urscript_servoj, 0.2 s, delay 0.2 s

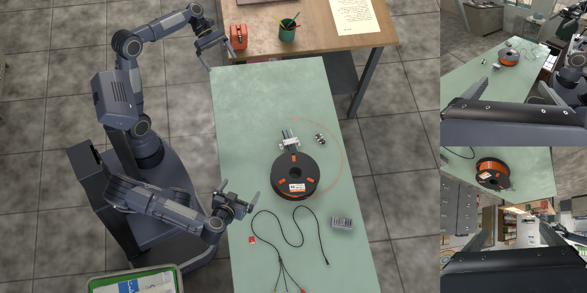R joints 36 -33 -15 114 43 82 80, 279 -319 1145, 73 52 -44, -61 79 -7, 110. L joints 16 15 0 80 42 91 81, 471 210 1119, 10 -88 -47, -99 -14 5, 110. Torso joints 432. Base. Camera -33 -865 2687, 19 42 -89, 89 -45 -3
servoj([0.6227, -0.5693, -0.2639, 1.9900, 0.7556, 1.4336, 1.4035]) # right
rq_move(0) # right
servoj([0.2744, 0.2674, -0.0037, 1.3960, 0.7331, 1.5843, 1.4105]) # left
rq_move(0) # left
set_torso([0.432])
set_base([0.000, 0.000, 0.0000])

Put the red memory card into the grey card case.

servoj([0.6231, -0.5733, -0.2667, 1.9908, 0.7551, 1.4362, 1.4030]) # right
servoj([0.2747, 0.2630, -0.0037, 1.3991, 0.7330, 1.5842, 1.4099]) # left
set_base([0.031, 0.001, 0.0517])
